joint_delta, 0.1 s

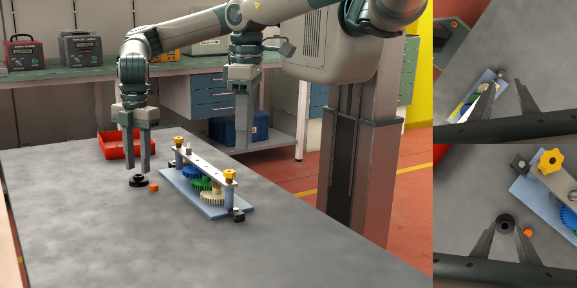R joints 74 22 -89 93 -105 86 41, 606 -65 850, 0 0 -100, -50 86 0, 43. L joints 114 52 -121 129 94 -72 -149, 474 263 994, 1 0 -100, 66 75 0, 43. Torso joints 740. Base. Camera 958 1064 1286, -44 -84 -30, -89 46 0

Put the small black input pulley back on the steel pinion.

R497500499499497497500500 B500500500
